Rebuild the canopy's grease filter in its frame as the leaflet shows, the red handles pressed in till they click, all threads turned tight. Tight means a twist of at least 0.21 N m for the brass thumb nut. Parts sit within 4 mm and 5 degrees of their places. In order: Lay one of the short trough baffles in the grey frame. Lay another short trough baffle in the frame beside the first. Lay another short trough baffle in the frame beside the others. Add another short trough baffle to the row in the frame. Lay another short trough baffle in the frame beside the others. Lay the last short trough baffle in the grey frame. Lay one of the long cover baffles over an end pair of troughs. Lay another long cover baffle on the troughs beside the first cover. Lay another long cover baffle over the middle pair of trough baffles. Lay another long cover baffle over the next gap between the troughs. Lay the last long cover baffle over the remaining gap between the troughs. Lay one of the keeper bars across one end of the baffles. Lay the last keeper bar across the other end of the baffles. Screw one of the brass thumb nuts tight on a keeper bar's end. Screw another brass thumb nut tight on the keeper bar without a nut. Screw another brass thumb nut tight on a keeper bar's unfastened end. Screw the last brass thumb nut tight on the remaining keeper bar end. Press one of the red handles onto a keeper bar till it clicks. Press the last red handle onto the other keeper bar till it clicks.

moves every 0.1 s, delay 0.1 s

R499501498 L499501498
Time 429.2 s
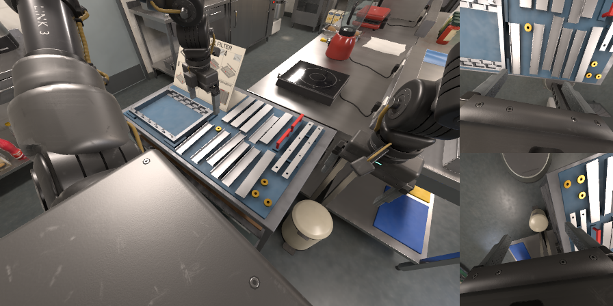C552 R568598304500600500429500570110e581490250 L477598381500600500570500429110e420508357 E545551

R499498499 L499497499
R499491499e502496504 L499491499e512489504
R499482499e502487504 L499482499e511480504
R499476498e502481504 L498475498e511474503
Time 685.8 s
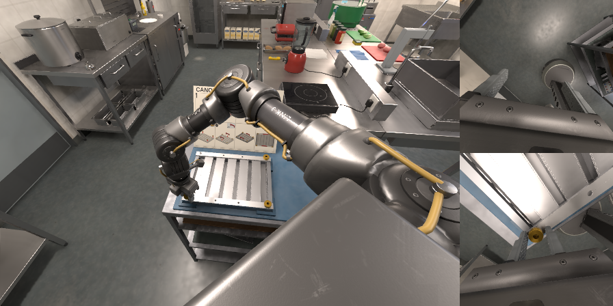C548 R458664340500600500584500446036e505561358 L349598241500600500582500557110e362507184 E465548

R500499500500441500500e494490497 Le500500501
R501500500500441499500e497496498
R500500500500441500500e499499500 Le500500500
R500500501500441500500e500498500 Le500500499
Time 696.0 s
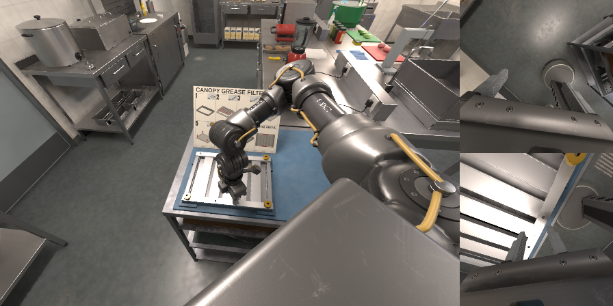C548 R504657337500600501553501415042e547562369 L349598241500600500582500557110e362508184 E465548

R558500495499482500500
R558500495500482500500
R558500495500481499500
R559500495500481499500
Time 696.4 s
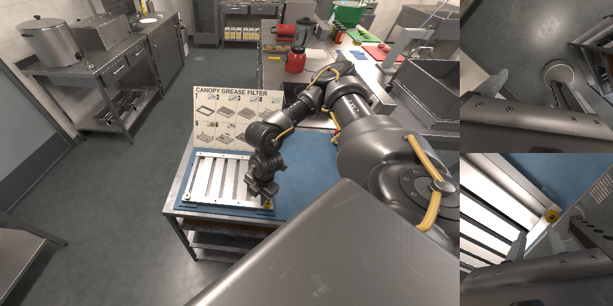C548 R525657335500600500571500429042e573562366 L349599241500600500582500557110e362508184 E465548

R558500495500482500500
R559500495500482500500
R559500495500481500500
R559500495500481500500
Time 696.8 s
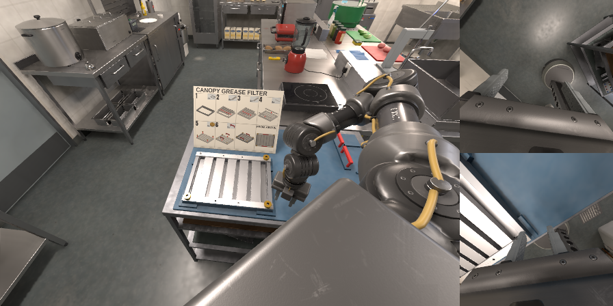C548 R549658333500600500587500450042e603562353 L349599241500600500582500557110e362508184 E465548

R558500494500482499500
R558500494500482499500
R558500495500484500500e546492426
R558500494500487500500e539495425
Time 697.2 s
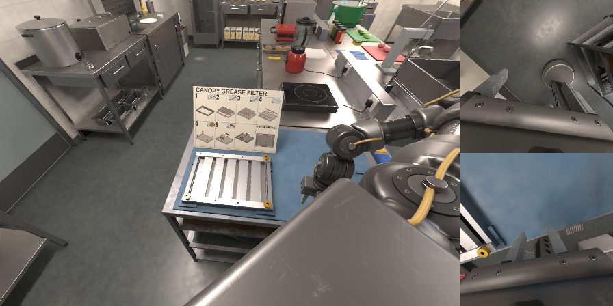C548 R576658330500600500597500477042e629558327 L349598241500600500582500557110e361508184 E465548

R558500494500492500500
R558499494
R558500494
R557500494e510494451
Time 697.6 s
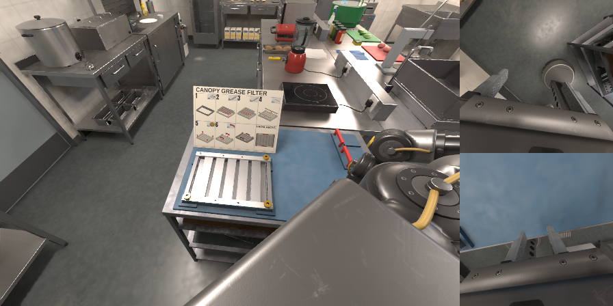C548 R600657328500600500599500489042e641554299 L349598241500600500582500557110e361508184 E465548

R557500494
R557500494
R559500494
R558499494e501494478
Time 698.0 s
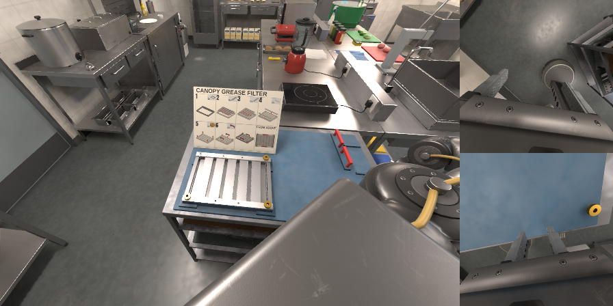C548 R624658325500600500599500489042e644552281 L349599241500600500582500557110e362508184 E465548

R558500494e500498486
R554501495
R545505495
R534510496
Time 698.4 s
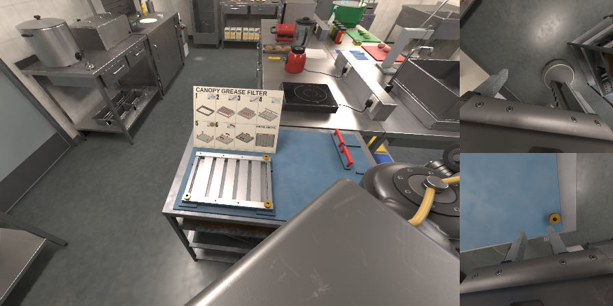C548 R647657323500600500599500489042e644550275 L349598241500600500582500557110e362508184 E465548

R519515498
R507515500
R501510501
R500504500
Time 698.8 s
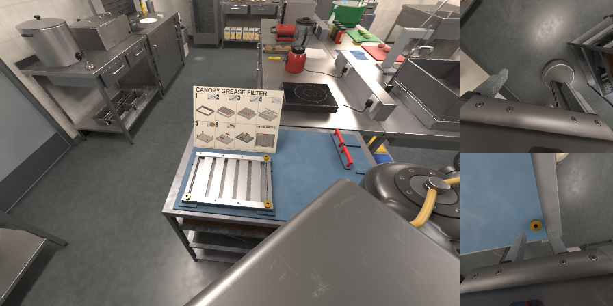C548 R656663322500600500599500489042e644552277 L349598241500600500582500557110e362508184 E465548

hold
hold
hold
R500506500
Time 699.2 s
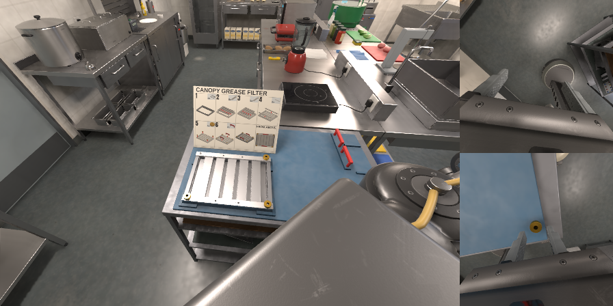C548 R657664322500600500599500489042e645553277 L349598241500600500582500557110e362508184 E465548

R499513501500501501500
R499516501
R500514500500500500500e500513502
R500513500
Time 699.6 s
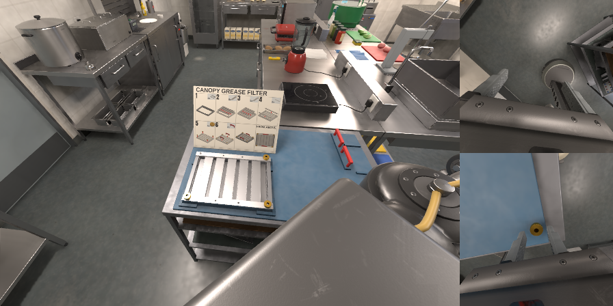C548 R656667322500600500599500488042e644556279 L349598241500600500582500557110e362508184 E465548

R500512500
R500508500
hold
hold
